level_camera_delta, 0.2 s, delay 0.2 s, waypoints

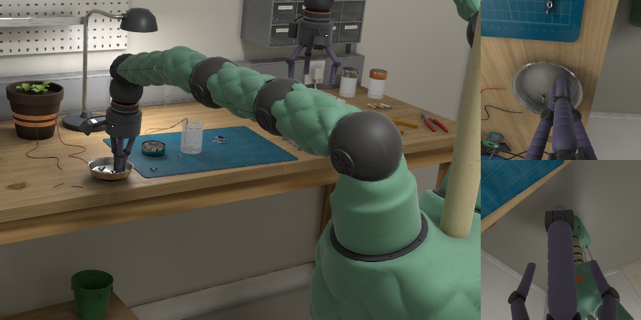R 207 464 1888, 0 100 0, 83 0 56, 102. L -232 688 1782, -6 100 6, 87 8 -49, 3. Camera 719, 3 34 94, 100 -8 0

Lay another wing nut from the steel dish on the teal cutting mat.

R500500500500500500500 L502470498500500499497
